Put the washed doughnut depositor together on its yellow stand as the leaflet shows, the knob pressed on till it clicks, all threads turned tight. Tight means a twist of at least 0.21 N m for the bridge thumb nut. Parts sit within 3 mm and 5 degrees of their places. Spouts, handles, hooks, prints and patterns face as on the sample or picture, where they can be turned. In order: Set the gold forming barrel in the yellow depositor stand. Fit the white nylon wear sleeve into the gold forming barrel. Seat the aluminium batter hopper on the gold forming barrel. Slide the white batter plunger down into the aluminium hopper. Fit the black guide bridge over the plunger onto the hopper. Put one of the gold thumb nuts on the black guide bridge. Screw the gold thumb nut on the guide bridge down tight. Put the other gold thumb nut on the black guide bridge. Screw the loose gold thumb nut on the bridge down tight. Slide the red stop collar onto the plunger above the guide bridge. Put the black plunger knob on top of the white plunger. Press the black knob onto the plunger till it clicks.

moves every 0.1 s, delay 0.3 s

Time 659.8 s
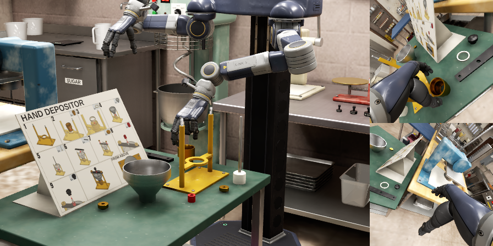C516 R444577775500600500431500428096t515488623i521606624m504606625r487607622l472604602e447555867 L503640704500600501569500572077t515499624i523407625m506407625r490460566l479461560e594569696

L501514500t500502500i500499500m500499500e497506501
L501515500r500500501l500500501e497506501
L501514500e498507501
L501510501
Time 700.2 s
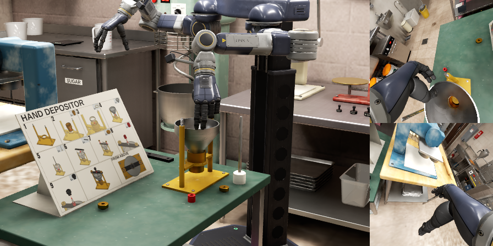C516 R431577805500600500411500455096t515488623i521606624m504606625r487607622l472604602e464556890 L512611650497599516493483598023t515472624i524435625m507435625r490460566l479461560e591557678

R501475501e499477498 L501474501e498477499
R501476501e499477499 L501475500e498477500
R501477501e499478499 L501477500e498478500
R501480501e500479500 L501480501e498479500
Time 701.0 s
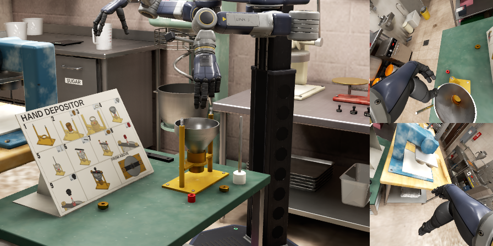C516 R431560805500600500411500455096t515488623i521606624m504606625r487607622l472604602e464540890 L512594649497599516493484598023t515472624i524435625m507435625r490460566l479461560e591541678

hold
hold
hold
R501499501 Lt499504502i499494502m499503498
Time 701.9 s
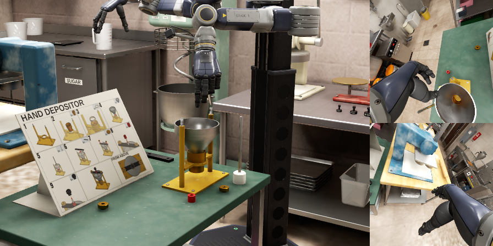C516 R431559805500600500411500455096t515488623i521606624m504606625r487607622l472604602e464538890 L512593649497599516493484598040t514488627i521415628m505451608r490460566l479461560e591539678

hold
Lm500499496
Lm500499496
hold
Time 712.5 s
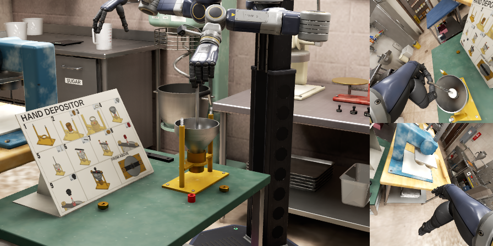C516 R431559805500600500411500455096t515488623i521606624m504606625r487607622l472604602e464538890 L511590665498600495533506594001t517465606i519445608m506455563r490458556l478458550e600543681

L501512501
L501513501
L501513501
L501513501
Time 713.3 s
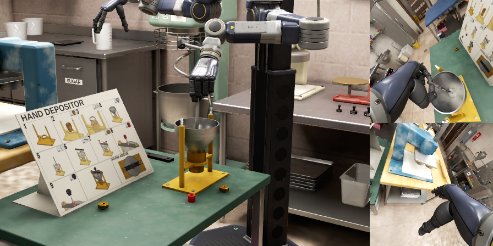C516 R431559805500600500411500455096t515488623i521606624m504606625r487607622l472604602e464538890 L511601665498600495533506594001t517465606i519445608m506455563r490458556l478458550e600549681

L501506501e499503500
L501503501t502496499r500499500e499503500
Le499499499
hold
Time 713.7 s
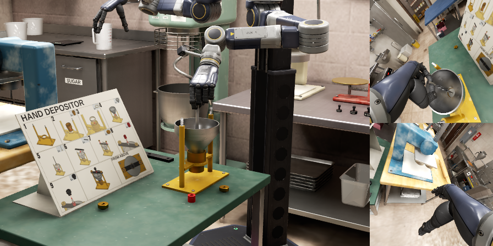C516 R431559805500600500411500455096t515488623i521606624m504606625r487607622l472604602e464538890 L511606665498600495533506594001t517465606i519445608m506455563r490458556l478458550e600551682

hold
Lt500497499i500504498
Lt500499499i500501499
L501500501t500501500i500499500
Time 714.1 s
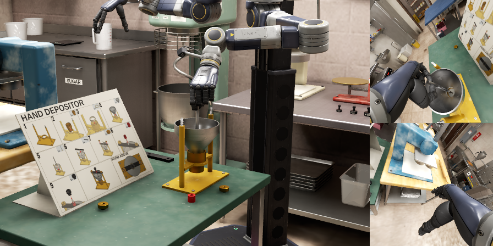C516 R431559805500600500411500455096t515488623i521606624m504606625r487607622l472604602e464538890 L512606665498600495533506594001t519465606i519445608m506455563r490457556l478458550e600551682

Lt500502500i500498500
Lt500504501i500497500
Lt500505500i500496500
Lt499506501i499491500m500501505r500502503l500501503
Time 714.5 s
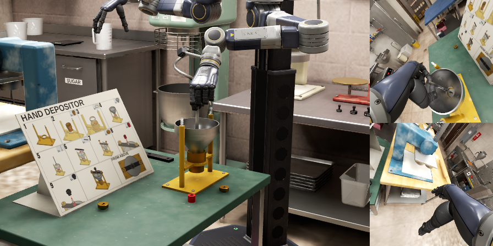C516 R431559805500600500411500455096t515488623i521606624m504606625r487607622l472604602e464538890 L512606665498600495533506594002t518466606i519444608m506455563r490457556l478458550e600551682

Lt499503500m500502507r500503504
Lm500502507r500501505l501502506
Lm500500506r500501503l500501503
L501498500m500500504l501502503
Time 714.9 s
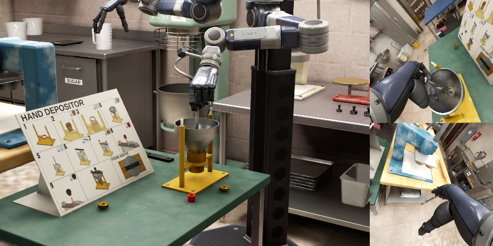C516 R431559805500600500411500455096t515488623i521606624m504606625r487607622l472604602e464538890 L512606665498600495533506594012t518472607i518437608m506456565r490458558l478459552e600551682

L501493500m500499503r500500502l501501503
L501487501m500500502r500500502
L501483501r500500502
L501480501r500500502l500500501
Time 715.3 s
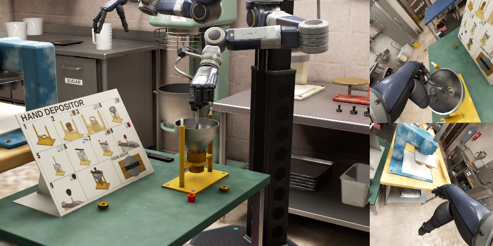C516 R431559805500600500411500455096t515488623i521606624m504606625r487607622l472604602e464538890 L512606665498600495533506594013t517473607i518434608m506457573r490460562l478461557e600551682

L501481501r500500502
L501484501
L500491500
hold
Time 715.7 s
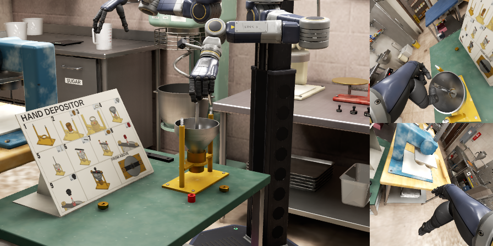C516 R431559805500600500411500455096t515488623i521606624m504606625r487607622l472604602e464538890 L512598665498600495533506594013t517473607i518434608m506457574r490460565l479461559e600547681

hold
L501499501
hold
Lt500503504i499496506m500500504
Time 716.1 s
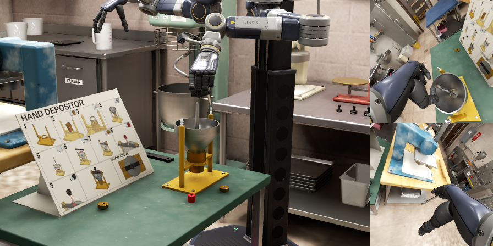C516 R431559805500600500411500455096t515488623i521606624m504606625r487607622l472604602e464538890 L511595665498600495533506594013t517473607i518434608m506457574r490460566l479461559e600546681

Lt500513513i500484515m499496522
Lt501526517i503470516m498475542
Lt499533511i506468508m499451542
Lt499526503i505482502m500443526
Lt497513499i504492499m502464507
Lt498505499i502497499m502482500
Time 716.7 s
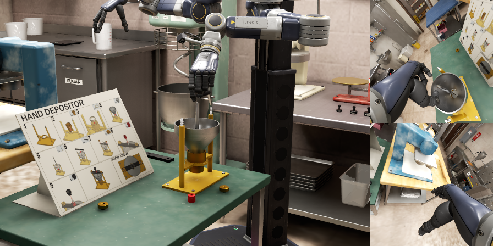C516 R431559805500600500411500455096t515488623i521606624m504606625r487607622l472604602e464538890 L511595665498600495533506594038t518486620i517415624m505452599r490460566l479461559e600546681

Lm501494500
hold
hold
hold
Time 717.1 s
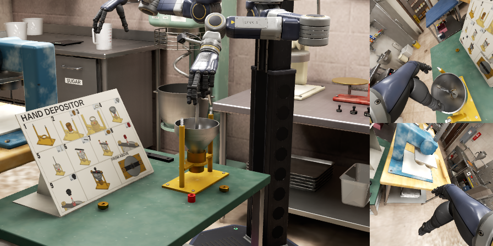C516 R431559805500600500411500455096t515488623i521606624m504606625r487607622l472604602e464538890 L511595665498600495533506594096t515511623i524395625m506397625r490460566l479461559e600546681

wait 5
L497504507500501500500t500491502i500508502m500504500e494500498
L491509515500502500500t500484502i500517502m500512500e489502495
L484515524500503500500t500485501i500515501m500512500e478508493
L480520532500504500500t500490500i500510500m500512500e470512492
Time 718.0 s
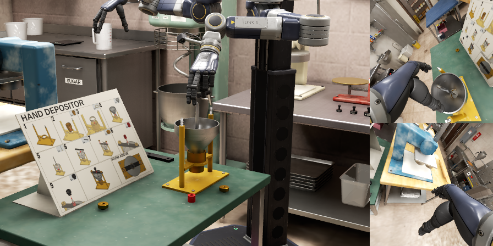C516 R431559805500600500411500455096t515488623i521606624m504606625r487607622l472604602e464538890 L511596666498600495533506594096t515510624i524396624m506395625r490460566l479461559e599546681

L476523536501505500500t500492499i500510499m500512500e465514492
L476525538501505500500t500489500i500511500m500512500e461517494
L475524538501505500500t500489500i500510500m500512500e459517496
L476524538501505499500t500496500i500505500m500505500e457518499
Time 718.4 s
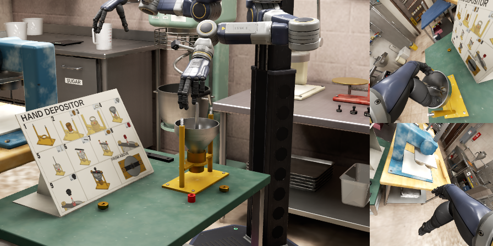C516 R431559805500600500411500455096t515488623i521606624m504606625r487607622l472604602e464537890 L504603677498600495538505592070t515495625i524412626m506409625r490460566l479461559e592549679

L476524538501505499500t500498500m500505500e456518502
L475524538501505500500i500501500m500501500e457518505
L475526538501505500500t500495499i500504499m500504499r500500499l500499499e459519508
L476527537501506500500t500499500i500501500m500501500r500500501l500499500e462520511
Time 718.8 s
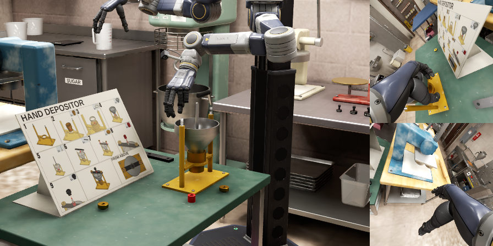C516 R431559805500600500411500455096t515488623i521606624m504606625r487607622l472604602e464538890 L491615695499600497546503589048t515485625i524423625m506421625r490460566l479461559e570558677

L477529536502507500500t500499500i500499500m500501500r500500501l500500501e466519513
L478530534502507500500e468518515
L480533532501505500500e469519518
L482536530500503500500e471521521
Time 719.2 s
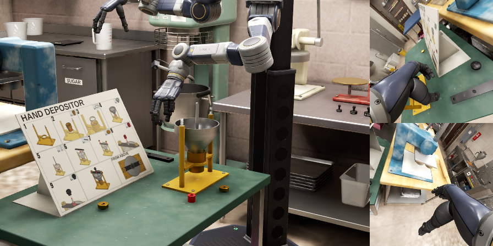C516 R431559805500600500411500455096t515488623i521606624m504606625r487607622l472604602e464538890 L482626710499600498552502585043t515483624i524425625m506424625r490460566l479461559e556565680

L485538524e477521521
L489538518501501500500e484520519
L494530510e492515513
L498521504e497510508
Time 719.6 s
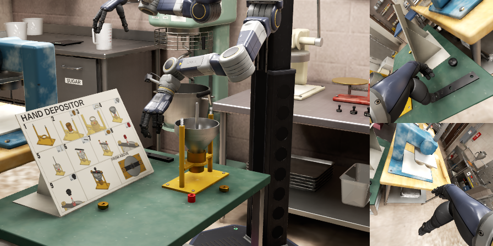C516 R431559805500600500411500455096t515488623i521606624m504606625r487607622l472604602e464538890 L473641723500600499558500582044t515483624i524424625m506424625r490460566l479461560e543573688

L501510501e499504503
hold
L501499500
hold
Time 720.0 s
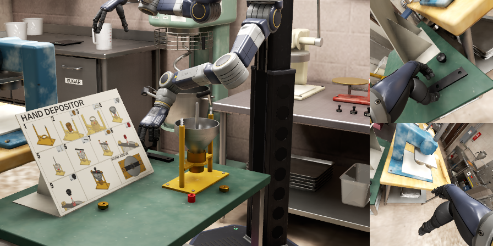C516 R431559805500600500411500455096t515488623i521606624m504606625r487607622l472604602e464538890 L470653727500600500558500581044t515483624i524424625m506424625r490460566l479461560e538580694

hold
hold
L501499499
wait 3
L501504499
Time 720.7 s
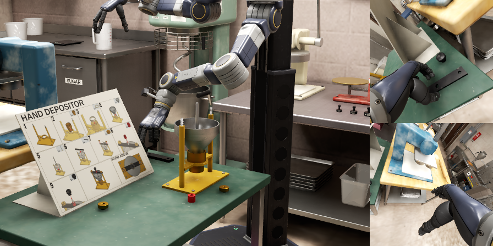C516 R431559805500600500411500455096t515488623i521606624m504606625r487607622l472604602e464538890 L470653727500600500558500581044t515483624i524424625m506424625r490460566l479461560e538580694

L501508499499501500500
L501510500
L501511500
L501509500
L501506500
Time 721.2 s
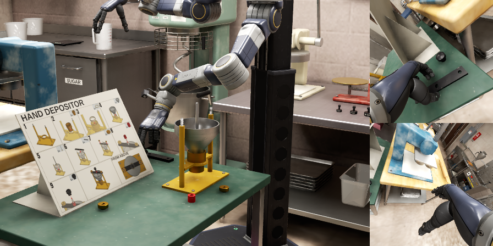C516 R431559805500600500411500455096t515488623i521606624m504606625r487607622l472604602e464538890 L470655727500600500559500581044t515483624i524424625m506424625r490460566l479461560e539581695

hold
hold
Lt500496500i500504500m500504500
Lt500488500i500512500m500512500
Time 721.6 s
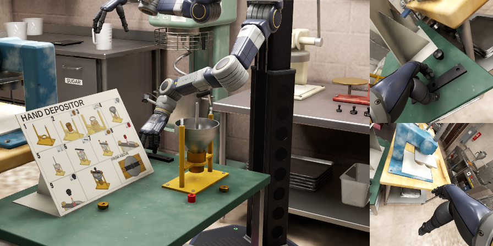C516 R431559805500600500411500455096t515488623i521606624m504606625r487607622l472604602e464538890 L470659727500600499559500581044t515483624i524424625m506424625r490460566l479461560e539583696

L501500500t500488500m500512500
Lt500496499i500502499m500502499
Lt501486496i499505498m500505497r500500498l500499498
Lt503473490i498511496m500511495r500500497l501500497
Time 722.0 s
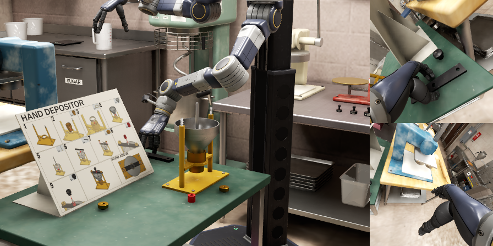C516 R431559805500600500411500455096t515488623i521606624m504606625r487607622l472604602e464538890 L470659727500600500559500581035t515478625i524429625m506429625r490460566l479461560e539583696

Lt503469487i498516495m499515494r500500497l501499497
Lt503471488m499515494r500500497l501499497
Lt503471488i498517495m499517494r500500497
Lr500500497l500500498
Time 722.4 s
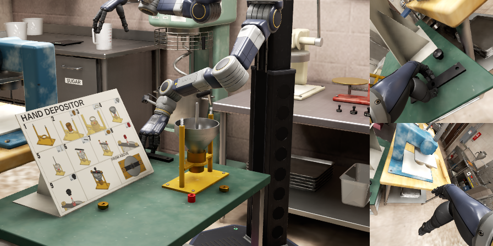C516 R431559805500600500411500455096t515488623i521606624m504606625r487607622l472604602e464538890 L470659727500600500559500581023t515471623i523433625m506433624r490460565l479461558e539583696

Lr500500497l500500498
L501498500l500500498
L501494500r500499497l500499498
L501488500
